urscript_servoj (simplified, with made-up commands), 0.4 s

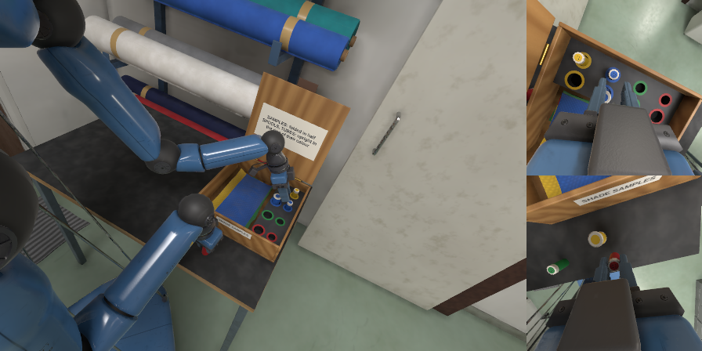R joints -38 -10 122 0 -98 -1, 346 -5 88, 20 16 -97, 63 -78 0, 21. L joints -6 23 84 11 -82 -24, 654 109 118, 39 -23 -89, -52 -86 0, 30. Torso joints 715. Base. Camera 217 -378 753, 41 62 -67, 91 -35 22
right: servoj([-0.6691, -0.1721, 2.1380, 0.0032, -1.7063, -0.0112])
right: rq_move(198)
left: servoj([-0.1105, 0.4007, 1.4676, 0.1936, -1.4391, -0.4141])
left: rq_move(174)
set_torso([0.715])
set_base([0.000, 0.000, 0.0000])

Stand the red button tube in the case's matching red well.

right: servoj([-0.6119, -0.0910, 2.1721, -0.0457, -1.8236, 0.1709])
right: rq_move(208)
left: servoj([-0.0923, 0.2122, 1.8319, 0.1465, -1.6527, -0.3249])
left: rq_move(166)
set_base([0.000, 0.000, -0.0001])
